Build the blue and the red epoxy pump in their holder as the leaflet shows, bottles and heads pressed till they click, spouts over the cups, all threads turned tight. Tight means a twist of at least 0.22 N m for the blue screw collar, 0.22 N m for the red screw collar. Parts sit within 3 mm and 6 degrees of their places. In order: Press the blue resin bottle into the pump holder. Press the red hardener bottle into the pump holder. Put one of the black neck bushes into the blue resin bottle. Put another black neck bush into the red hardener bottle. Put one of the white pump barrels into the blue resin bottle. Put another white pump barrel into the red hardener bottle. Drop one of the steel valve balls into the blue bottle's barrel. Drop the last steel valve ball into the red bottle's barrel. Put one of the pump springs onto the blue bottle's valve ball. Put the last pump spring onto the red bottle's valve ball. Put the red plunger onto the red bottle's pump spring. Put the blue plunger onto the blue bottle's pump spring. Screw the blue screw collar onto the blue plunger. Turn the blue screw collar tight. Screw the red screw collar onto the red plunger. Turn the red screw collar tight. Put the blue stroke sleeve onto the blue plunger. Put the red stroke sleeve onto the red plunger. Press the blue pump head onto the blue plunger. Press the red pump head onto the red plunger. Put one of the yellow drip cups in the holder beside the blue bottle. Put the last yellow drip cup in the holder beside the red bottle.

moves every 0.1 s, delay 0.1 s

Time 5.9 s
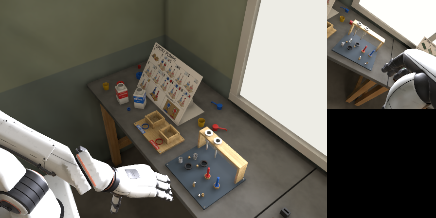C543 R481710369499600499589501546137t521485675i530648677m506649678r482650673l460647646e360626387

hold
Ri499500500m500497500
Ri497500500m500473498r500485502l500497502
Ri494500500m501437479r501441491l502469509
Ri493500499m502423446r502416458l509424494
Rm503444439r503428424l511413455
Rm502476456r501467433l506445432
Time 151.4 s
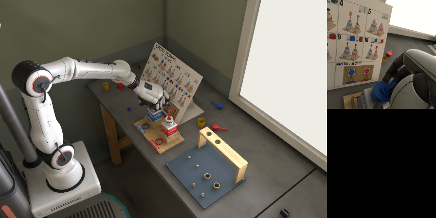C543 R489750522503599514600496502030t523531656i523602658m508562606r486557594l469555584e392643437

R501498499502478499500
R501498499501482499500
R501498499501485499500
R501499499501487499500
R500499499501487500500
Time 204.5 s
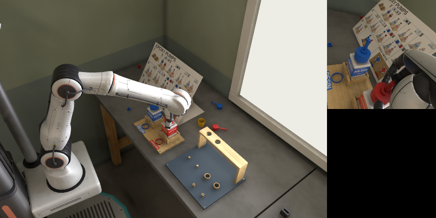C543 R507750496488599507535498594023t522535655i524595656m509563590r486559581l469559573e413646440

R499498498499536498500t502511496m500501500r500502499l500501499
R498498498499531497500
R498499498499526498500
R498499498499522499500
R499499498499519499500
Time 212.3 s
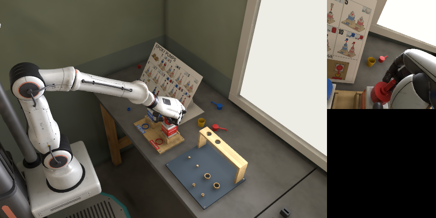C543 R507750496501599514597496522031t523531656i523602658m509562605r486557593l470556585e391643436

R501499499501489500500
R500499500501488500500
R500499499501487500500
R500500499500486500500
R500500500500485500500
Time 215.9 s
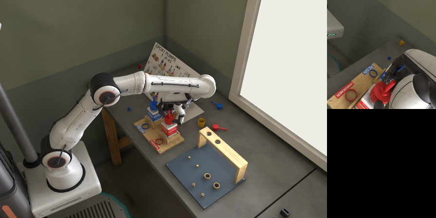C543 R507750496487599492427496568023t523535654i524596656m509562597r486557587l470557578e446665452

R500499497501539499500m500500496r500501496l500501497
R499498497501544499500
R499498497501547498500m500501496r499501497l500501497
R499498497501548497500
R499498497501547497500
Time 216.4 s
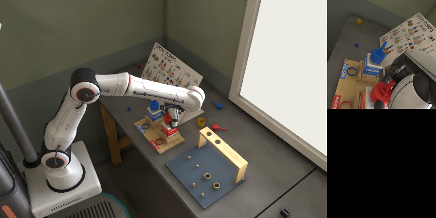C543 R507750496485599502495497600023t522535654i524596656m509562591r486558582l470558574e426651442

R498498497500546498500t503510497m500501498r500502498l500501499
R498499497500543498500
R498499497500537497500
R497498497500533497500r499502499
R497499498499528498500
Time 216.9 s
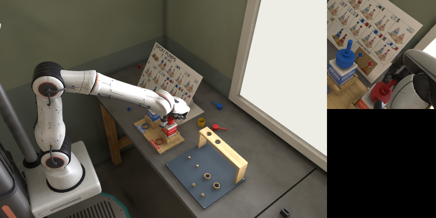C543 R508750495491599511563497578024t523535654i524596656m509564589r486560580l469559573e405645439

R497499498499524498500
R497499498499520498500
R497499499499517499500
R498499499499514499500
R498499499499513499500
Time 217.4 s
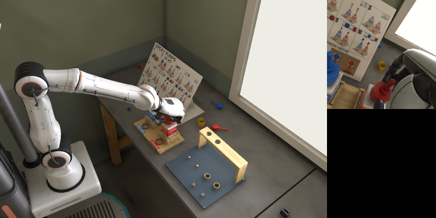C543 R508750495499599512591496541024t524536654i524597656m509564589r485561579l469559573e393643436

R498499499500512500500
R498499499500511500500
R498499499499511500500
R497499499499512500500
R497499499499513500500
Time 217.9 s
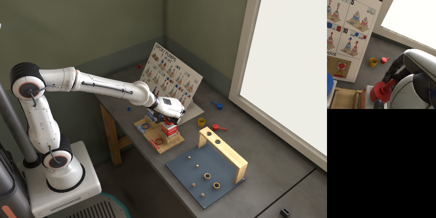C543 R508750495502599512598496520024t524536654i524597656m509564589r485561579l469559573e391643436

R498499499499514500500
R498500499499516499500
R497500499500519499500
R497500499500525500500
R497500499499532500500
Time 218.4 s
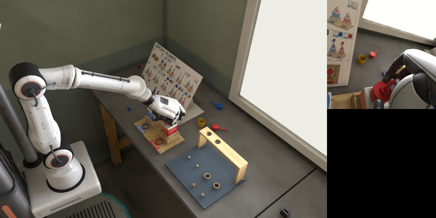C543 R507750495506599511599495488023t524536654i524597656m509564589r485561579l469559573e392643437

R497499500499537500500
R498499500499541500500
R498500501499544500500
R498500501499545500500
R498500501499548501500
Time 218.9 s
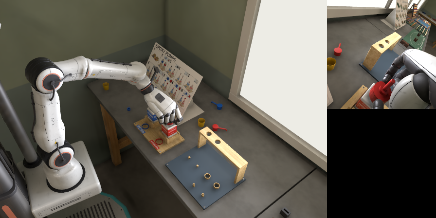C543 R507750495513599504565494424024t525535654i524597656m509564589r485561579l469559573e407646452

R498500501499549501500
R499500501500549501500
R499500501500549501500
R499500501500549501500
R500500501500550500500
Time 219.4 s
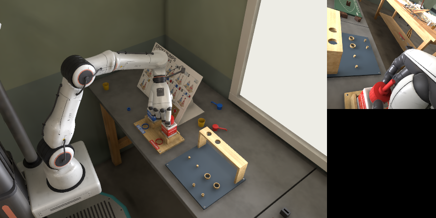C543 R507750495512599491478494403024t525535655i524596656m509564589r485561579l469559573e430660470

R500500501500550500500
R500500500501550501500
R501500500501549500500
R501500500501549500500t500510497
R501499499501544500500
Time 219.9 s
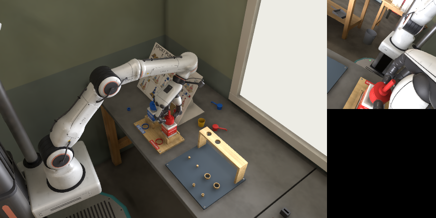C543 R507750495501599484409495460024t524535654i524596656m509564589r485561579l469559573e449674470

R501499499502539500500
R500499499502531500500
R500499499502523500500
R500499499501513500500
hold
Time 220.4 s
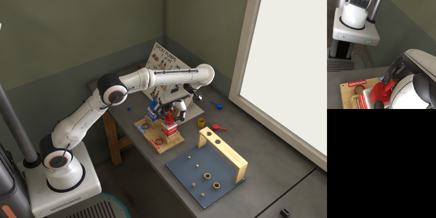C543 R507750495492599487402495518024t523535654i524596656m509564589r485561579l469559573e452674462

R499499499501501499500
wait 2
Rt501508498i501492497
Rt500503499i500497499
Rt500499500i500501500
Rt500499500i500501500
Rt500498500i500502500
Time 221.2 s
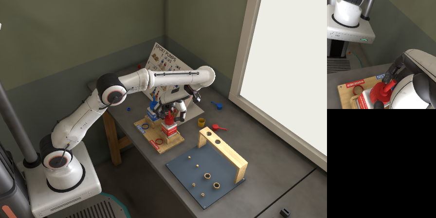C543 R507750495493599487402495520027t523532654i524598657m509564589r485561579l469559573e452673462

Rt500498500i500502500
Rt498496503i500504500
Rt499497503i499503500
Rt500499501i499503501m500499507r500499502l500500503
Rm500497510r500497509l501497507
R499499500500499500500t501502499m500499512r500498506l500498505
R499499500500491500500i500500501m500500509r501496506l501497507
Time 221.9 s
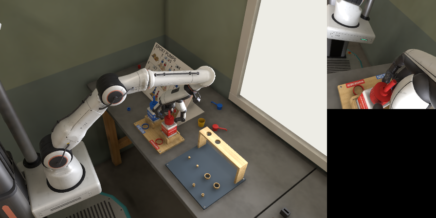C543 R507750495493599487402495520031t522530656i523602657m509561597r486559585l469557577e452673462

R499499499500481500500m500501506r501498505l501499505
R498500499500473500500r500498505l502498504
R498500500500466500500m500500502l501500503
R497500500499460499500r500501502
R497500499499454499500r500501502
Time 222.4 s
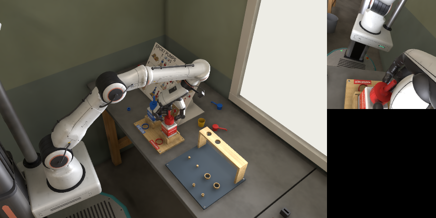C543 R508750495499599487404496474030t523531656i523602658m509562605r486556591l470555584e448673469

R497499498499452500500r500501502
R498499497498452500500
R499499498499451499500
R499498498499452499500
R498497498499452499500
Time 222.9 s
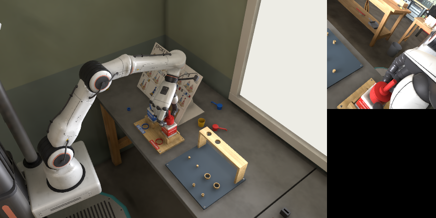C543 R508751495510599491461496408030t523531656i523602658m509562605r486557594l470556585e430660469

R499498498500451499500
R499498498500452499500
R499498498500453499500
R499498498501453499500
R500498497501455499500
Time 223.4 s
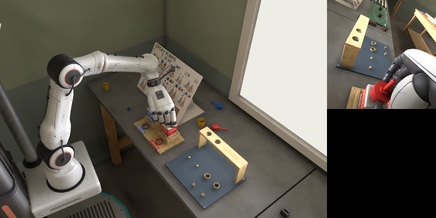C543 R508751495513599502549496413030t523531656i523602658m509562605r486557594l470556585e408647453

R500498497501456498500
R500498499501458498500
R499498499501461499500
R499498499501464499500
R500498498502469499500
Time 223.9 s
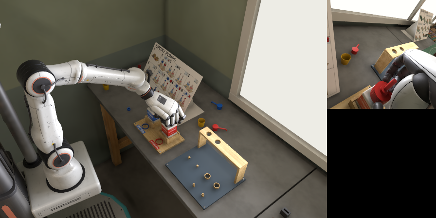C543 R507751496506599510597496474030t523531656i523602658m509562605r486557594l470556585e393643438

R501498498502476499500
R501498499502481499500
R500498499501484499500
R501498499501487499500
R501498499501488500500
